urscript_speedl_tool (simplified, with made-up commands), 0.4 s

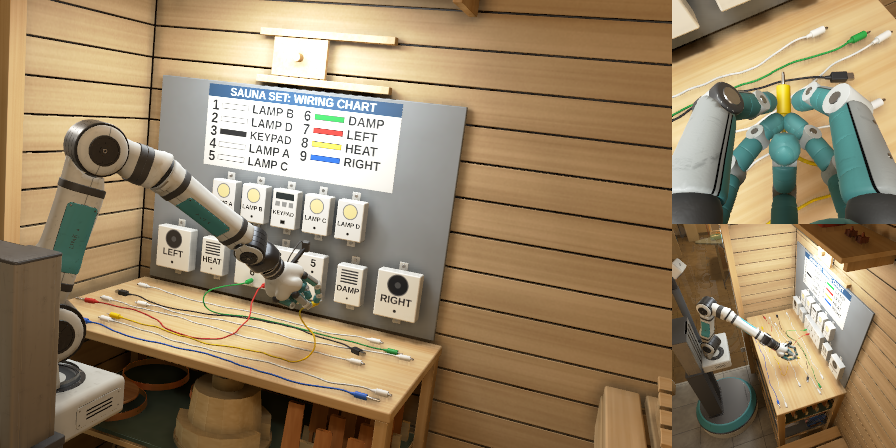R -20 490 1618, 54 65 54, -1 64 -76, 18, tips 0 -24 147, 24 -8 147, 5 3 145, 13 -17 93, -5 -4 145. Base. Camera 609, 2 17 98, 99 -11 0

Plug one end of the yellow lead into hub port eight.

speedl(in_tool([-0.192, -0.119, 0.024, 0.03, -0.43, -0.48]), a=5)
rq_move(227)
set_thumb([0.000, 0.000, 0.000])
set_index([0.000, 0.000, 0.000])
set_middle([0.000, 0.000, 0.000])
set_ring([0.000, 0.000, 0.000])
set_little([0.000, 0.000, 0.000])
set_base([0.000, 0.000, 0.000])
